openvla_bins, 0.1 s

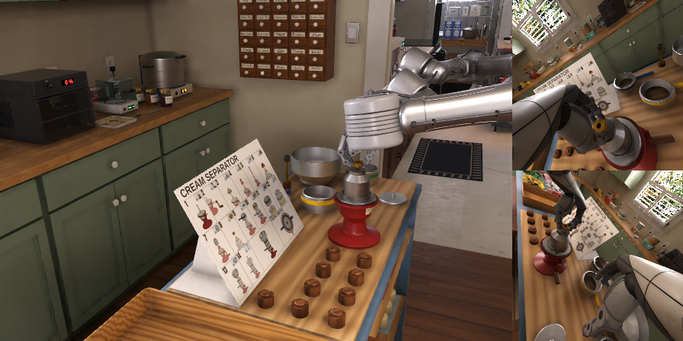R 395 -126 1465, 2 93 35, -97 11 -23, 83, tips 10 1 134, 26 100 135, 7 101 136, -11 43 71. L 277 -24 1265, 3 94 35, 99 2 -15, 20, tips 16 -32 133, 26 -68 136, 7 -69 135, -11 -46 60. Base. Camera 679, -2 -93 -35

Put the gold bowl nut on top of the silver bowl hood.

128 128 128 128 128 128 205 128 128 128 128 128 128 128 128 128 128 128 128 128 129 127 129 170 143 13 128 128 128 128 128 128 128 128 128 128 128 128 128 128 128
